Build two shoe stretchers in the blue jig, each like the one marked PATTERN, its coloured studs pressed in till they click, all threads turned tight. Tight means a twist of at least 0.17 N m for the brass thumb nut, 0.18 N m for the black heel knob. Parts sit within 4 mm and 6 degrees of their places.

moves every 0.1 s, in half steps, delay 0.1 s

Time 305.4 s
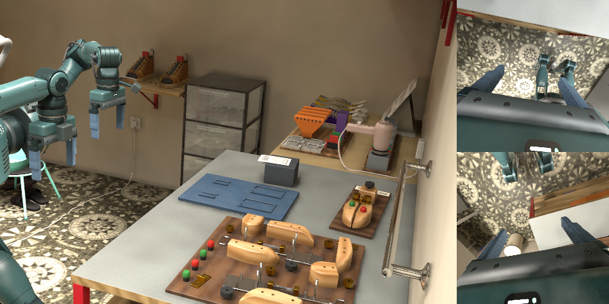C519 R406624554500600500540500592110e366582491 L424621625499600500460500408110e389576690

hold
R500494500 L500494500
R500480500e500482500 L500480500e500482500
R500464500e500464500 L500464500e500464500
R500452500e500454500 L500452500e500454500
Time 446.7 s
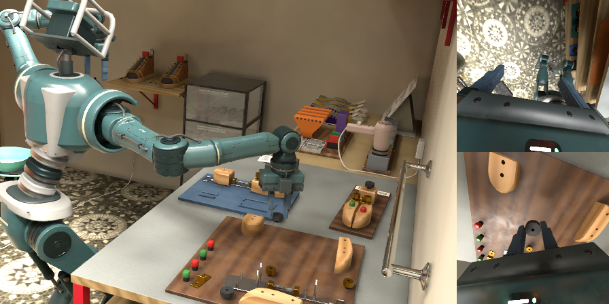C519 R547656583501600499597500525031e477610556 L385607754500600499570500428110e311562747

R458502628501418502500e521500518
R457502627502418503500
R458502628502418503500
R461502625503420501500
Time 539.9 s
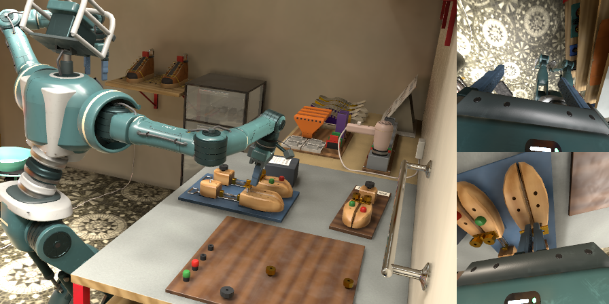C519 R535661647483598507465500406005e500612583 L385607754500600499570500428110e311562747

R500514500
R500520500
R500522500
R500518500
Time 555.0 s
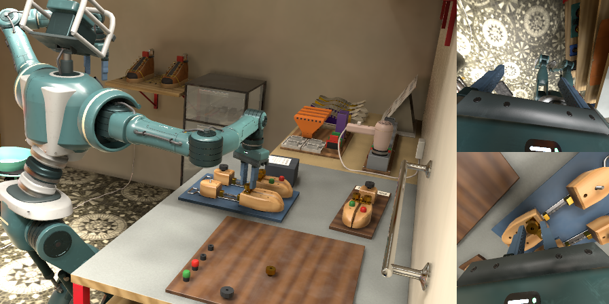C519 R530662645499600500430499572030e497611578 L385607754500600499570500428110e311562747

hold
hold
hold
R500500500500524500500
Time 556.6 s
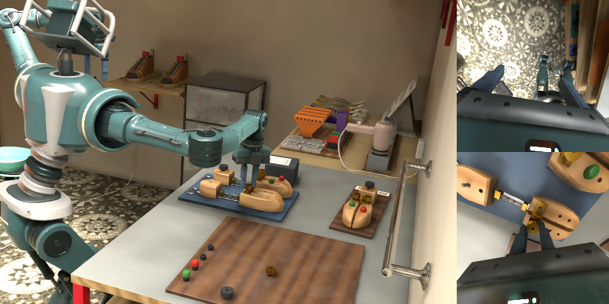C519 R530662645499600500598501521024e496611577 L385607754500600499570500428110e311562747

R500500500499610498500
R500500500499610498500
R500500500499608498500
R500500500499610498500
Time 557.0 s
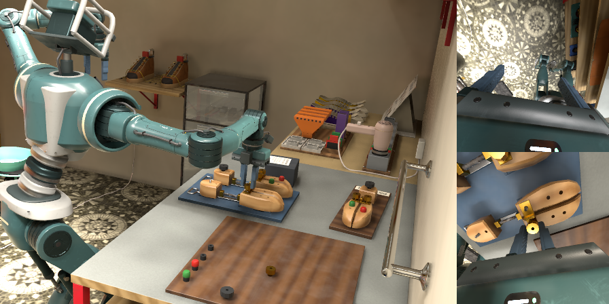C519 R530662645499600501583501444024e496612577 L385607754500600499570500428110e311562747

R500500500497610499500
R500500500497608499500e501494502 Le500502500
R500500500497610499500
R500500500499610498500
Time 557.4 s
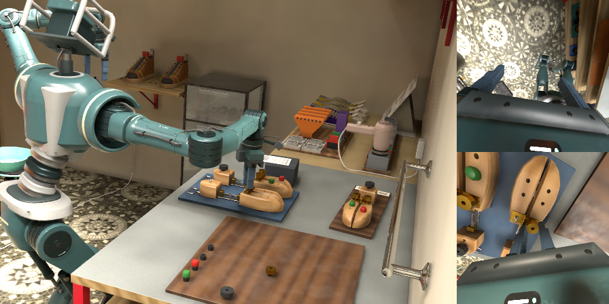C519 R530662645499600501517501401024e496611577 L385607754500600499570500428110e311562747

R500500500499608498500
R500500500497610499500
R500500500497612499500
R500500500500610500500
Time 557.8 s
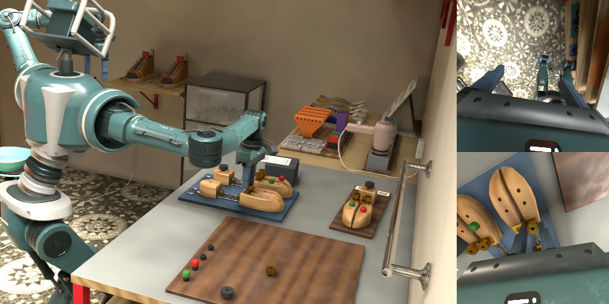C519 R530662645499600500441500419024e496611577 L385607754500600499570500428110e311562747

R500500500500610500500
R500500500498608501500
R500500500497610499500e503496501
R500500500499584498500
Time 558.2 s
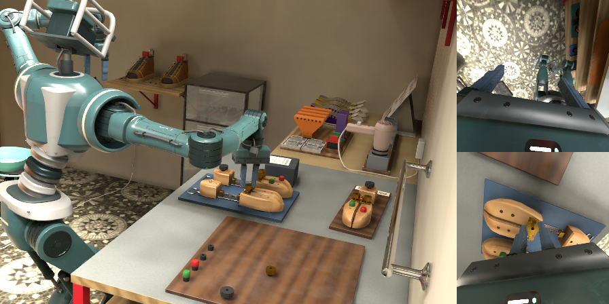C519 R530662645499600500401499487024e496612577 L385607754500600499570500428110e311562747

R500500500500542500500
hold
hold
hold
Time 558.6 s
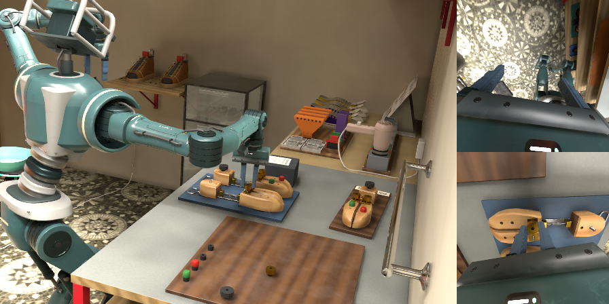C519 R530662645499600500401499516024e497611578 L385607754500600499570500428110e311562747

R499500498500452500510
R499500498501404502506
R500500500501384502500
R500500500501382502500
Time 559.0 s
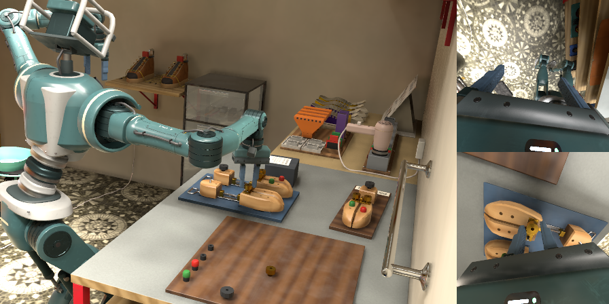C519 R530662645499600500404499472030e496612577 L385607754500600499570500428110e311562747

R500500500500382500500
R500500500502382499500
R500500500503382501500e502494499
R502500499501382502500
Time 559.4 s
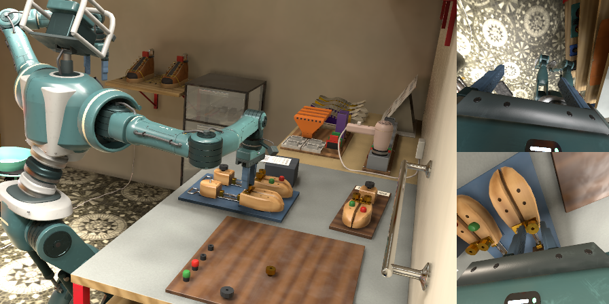C519 R530662645499600501460500409030e496612577 L385607754500600499570500428110e311562747

R502500499500384500500
R500502500500384500500
R498500501501382502500
R500498500501382502500
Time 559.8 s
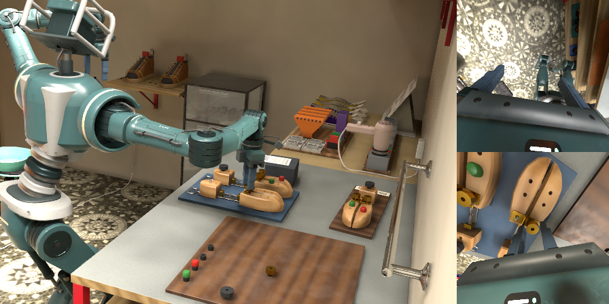C519 R530663645499600500543501410030e496611577 L385607754500600499570500428110e311562747

R500500500501382502500
R500500500503384501500
R500500500503382501500
R500500500500382500500e502494499
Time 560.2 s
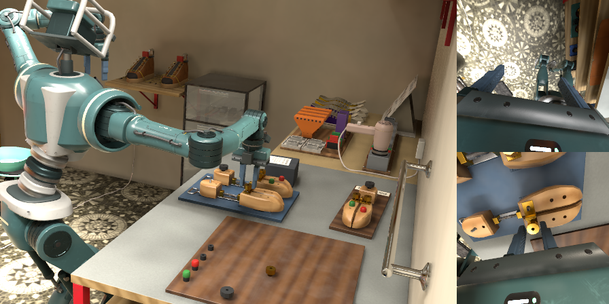C519 R530662645499600501597501475030e496612577 L385607754500600499570500428110e311562747

R500500500500384500500
R501500502501382502500
R500500500501384502500
R500500500501382502500
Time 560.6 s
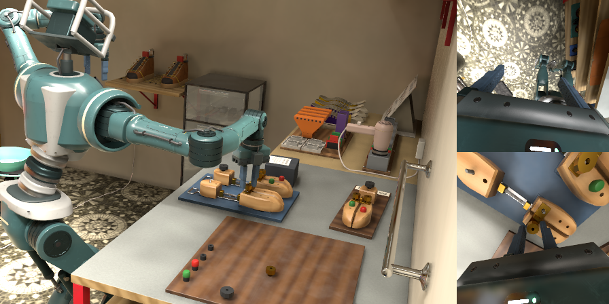C519 R530662645499600500582501557030e497611577 L385607754500600499570500428110e311562747

R499500498501382502500
R500500500501382502500
R500500500502382499500
R500500500502382499500
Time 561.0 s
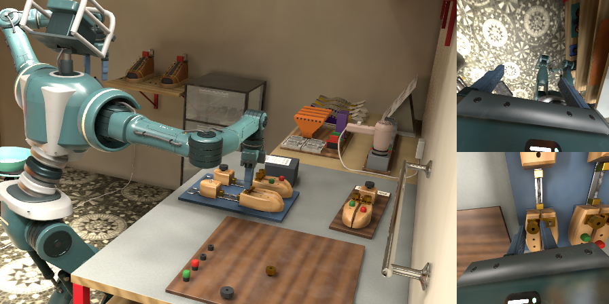C519 R530662645499600500510500600030e497612578 L385607754500600499570500428110e311562747

R500500500501384502500
R500500500501390502500e504494502
R500500500500430500500
R500500500500474500500
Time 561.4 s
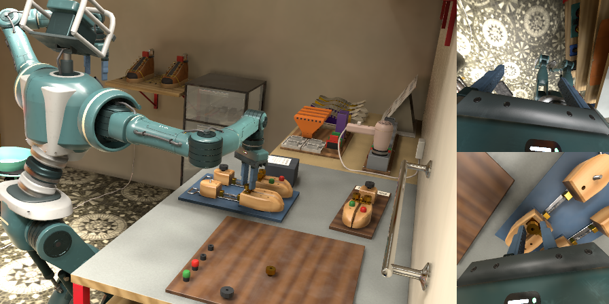C519 R530662645499600501435499576030e496612577 L385607754500600499570500428110e311562747

R500500500
hold
R500500500500500500489
hold
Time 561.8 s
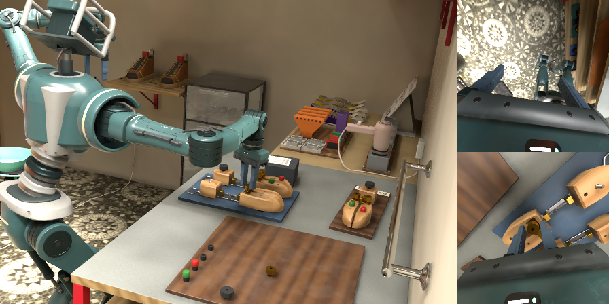C519 R530662645499600500432499573028e496611577 L385607754500600499570500428110e311562747

R500500500
hold
R500500500500508500500
R500500500499546498500
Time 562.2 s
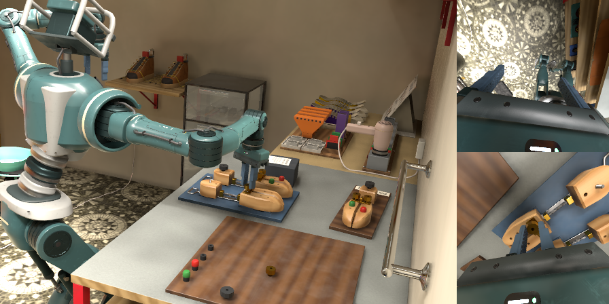C519 R530662645499600500432499573024e496611577 L385607754500600499570500428110e311562747

R500500500499584498500
R500500500499604498500
R500500500500608500500
R500500500500610500500
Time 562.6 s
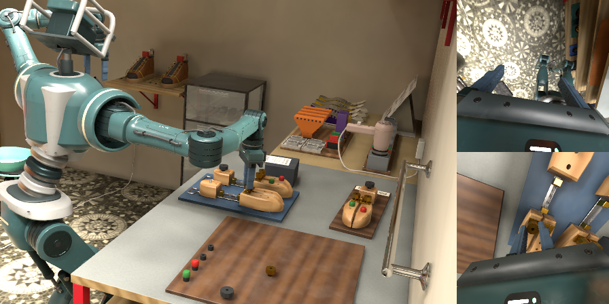C519 R530662645499600500486499599024e496611577 L385607754500600499570500428110e311562747

R500500500497610499500
R500500500497608499500
R500500500499610498500
R500500500500610500500e502494499
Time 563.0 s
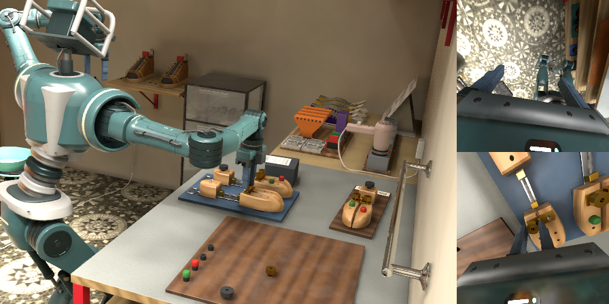C519 R530662645499600500561500579024e497612578 L385607754500600499570500428110e311562747

R500500500500610500500
R500500500499610498500
R500500500499610498500
R500500500499608498500
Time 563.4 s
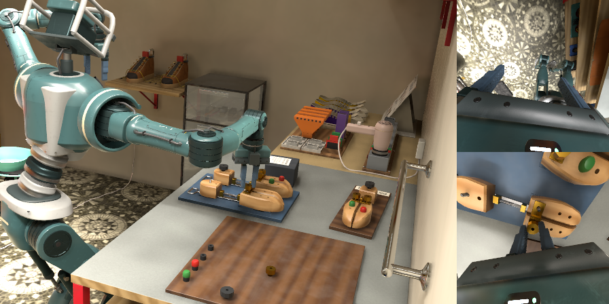C519 R530662645499600500600501510024e496611577 L385607754500600499570500428110e311562747

R500500500499608498500
R500500500499608498500
R500500500499610498500
R500500500499608498500
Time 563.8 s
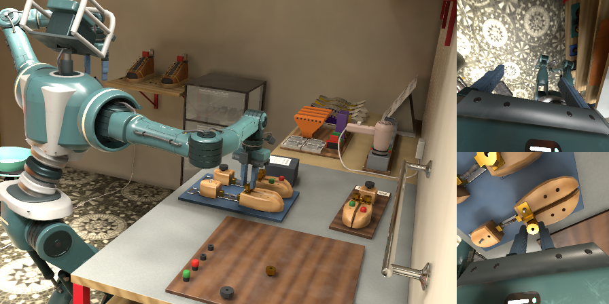C519 R530663645499600501576501435024e496612577 L385607754500600499570500428110e311562747

R500500500499608498500e500494500 Le500502500
R500500500498610501500
R500500500498610501500
R500500500499610498500
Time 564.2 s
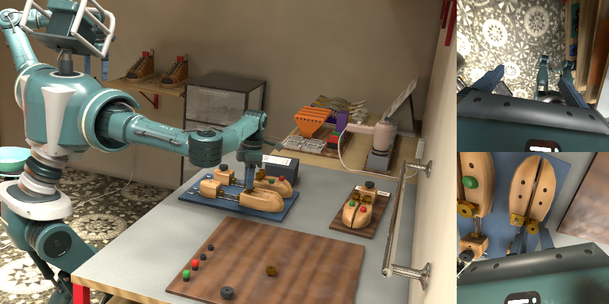C519 R530663645499600501507501400024e496611577 L385607754500600499570500428110e311562747

R500500500499610498500
R500500500500608500500
R500500500498608501500
R500500500497610499500
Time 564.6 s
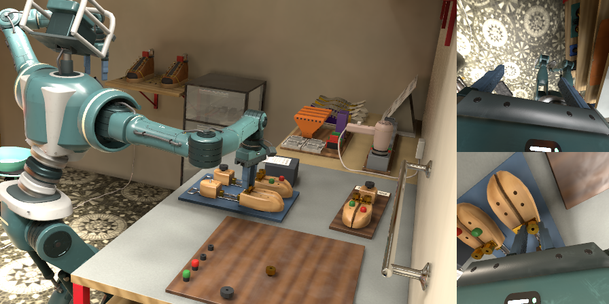C519 R530663645499600501433500426023e496612577 L385607754500600499570500428110e311562747

R500500500499608498500
R500500500499610498500e502494499
R500500500500604500500
R500500500500566500500
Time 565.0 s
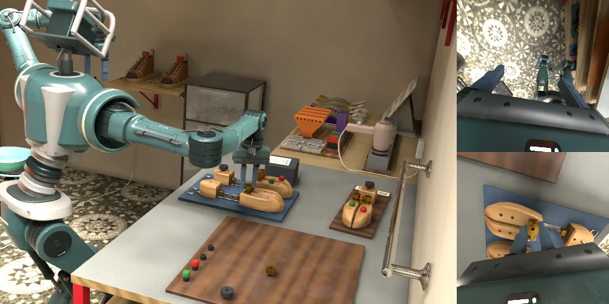C519 R530663645499600500400499497023e496612577 L385607754500600499570500428110e311562747

hold
hold
R500500500500500500500
R500500500500492500510
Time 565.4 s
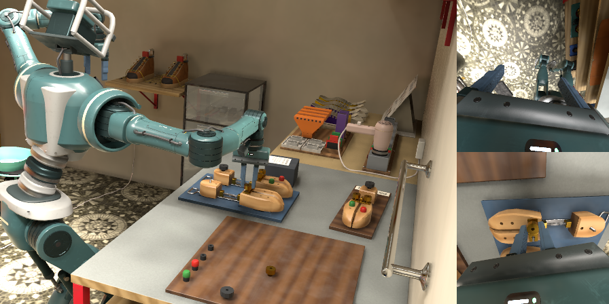C519 R530663645499600500401499516023e496611577 L385607754500600499570500428110e311562747

R500500500500452500506
R500500500500408500500
R500500500501386502500
R500500500501380502500
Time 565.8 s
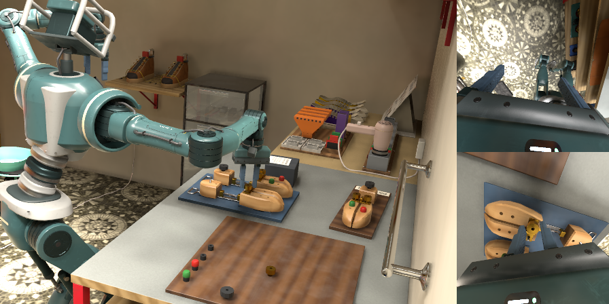C519 R530663645499600500404499471029e496611577 L385607754500600499570500428110e311562747

R500500500501382502500
R500500500500380500500
R500500500502380499500
R500500500503380501500e502494499
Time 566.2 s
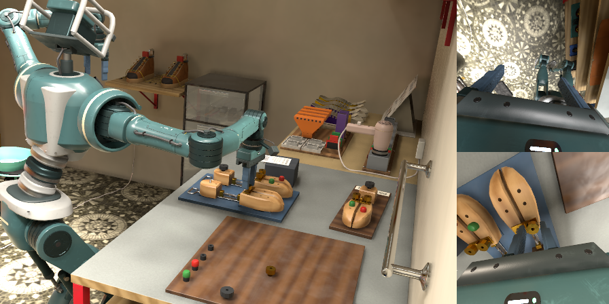C519 R530663645499600500461500408029e497612578 L385607754500600499570500428110e311562747

R500500500501380502500
R500500500500382500500
R500500500500382500500
R500500500501380502500
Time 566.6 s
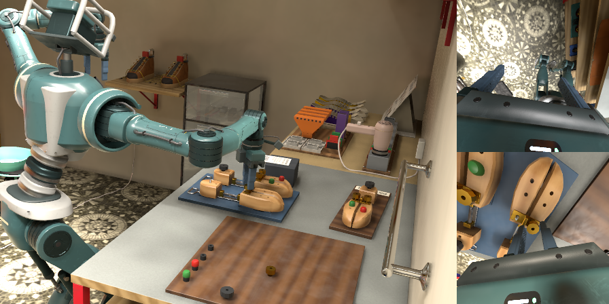C519 R530663645499600500545500411029e497611577 L385607754500600499570500428110e311562747

R500500500501380502500
R500500500501380502500
R500500500501382502500
R500500500501382502500
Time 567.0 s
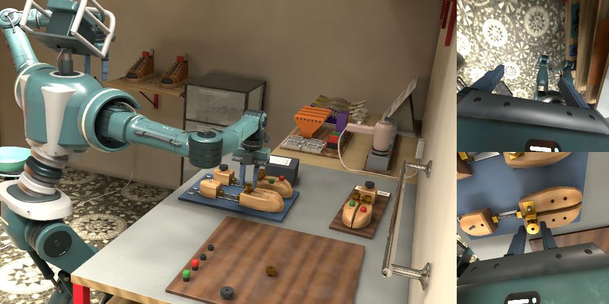C519 R530663645499600500598501478029e497612577 L385607754500600499570500428110e311562747

R500500500503380501500e502494499
R500500500503382501500
R500500500500382500500
R500500500500382500500
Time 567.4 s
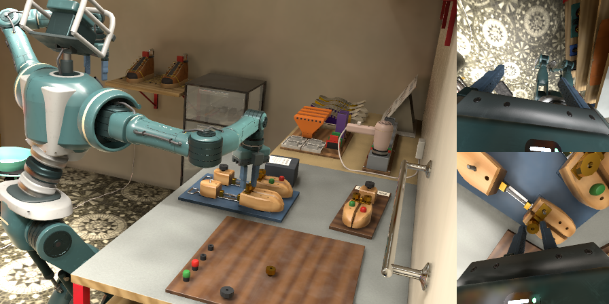C519 R530663645499600501579500561029e496611577 L385607754500600499570500428110e311562747

R500500500501382502500
R499500498501382502500
R500500500501380502500
R500500500500380500500
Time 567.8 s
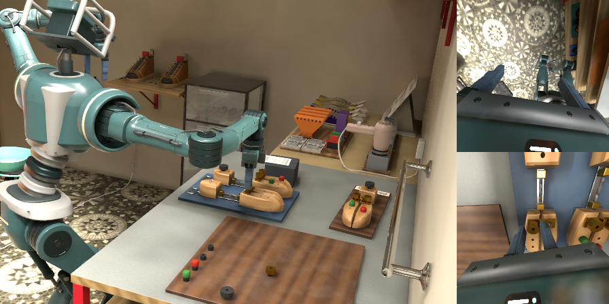C519 R530663645499600500504500600029e496612577 L385607754500600499570500428110e311562747

R500500500500380500500
R500500500501388502500e500494500 Le500502500
R500500500501430502500
hold
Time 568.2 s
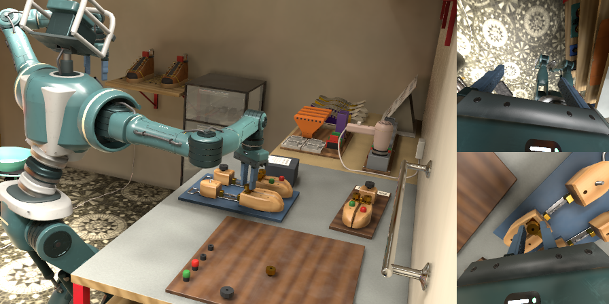C519 R530663645499600500430499571029e497612577 L385607754500600499570500428110e311562747

R500502500500496500500
hold
R500500500
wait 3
R498500501
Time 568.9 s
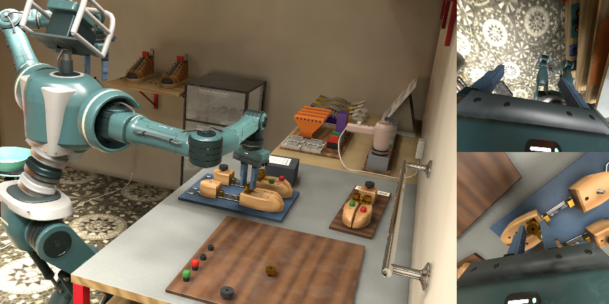C519 R530663645499600500427499568029e496611577 L385607754500600499570500428110e311562747

hold
hold
hold
R500500500500500500489
hold
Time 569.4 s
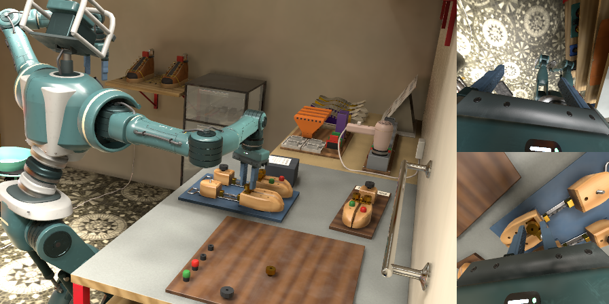C519 R530663645499600500427499568029e496611577 L385607754500600499570500428110e311562747

hold
hold
R500500500500524500500
R500500500500568500500
